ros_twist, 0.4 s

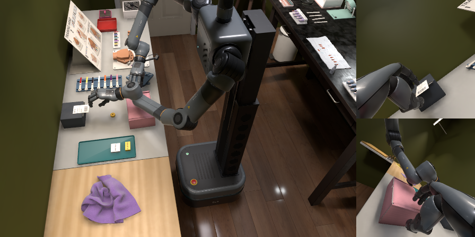R 435 -142 92, 13 42 -90, 35 83 44, 49, tips 17 14 123, 27 80 125, 6 80 125, -16 80 121. L 662 -43 108, 61 -6 -79, -79 4 -61, 31, tips 17 -23 124, 26 -70 125, 6 -70 124, -15 -70 121. Base. Camera 435 1072 1218, -12 -64 -76, -99 17 1

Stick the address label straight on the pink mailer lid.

right_twist: {linear: {x: -0.019, y: 0.048, z: -0.004}, angular: {x: -0.39, y: 0.12, z: -0.41}}
right_gripper: {position: 0.049}
right_thumb: {thumb_x: 0.000, thumb_y: 0.000, thumb_z: 0.000}
right_index: {index_x: 0.000, index_y: 0.000, index_z: 0.000}
right_middle: {middle_x: 0.000, middle_y: 0.000, middle_z: 0.000}
right_ring: {ring_x: 0.000, ring_y: 0.000, ring_z: 0.000}
left_twist: {linear: {x: 0.030, y: -0.001, z: -0.001}, angular: {x: 0.01, y: -0.06, z: 0.06}}
left_gripper: {position: 0.030}
left_thumb: {thumb_x: 0.000, thumb_y: 0.000, thumb_z: 0.000}
left_index: {index_x: 0.000, index_y: 0.000, index_z: 0.000}
left_middle: {middle_x: 0.000, middle_y: 0.000, middle_z: 0.000}
left_ring: {ring_x: 0.000, ring_y: 0.000, ring_z: 0.000}
cmd_vel: {linear: {x: 0.000, y: 0.000}, angular: {z: 0.000}}
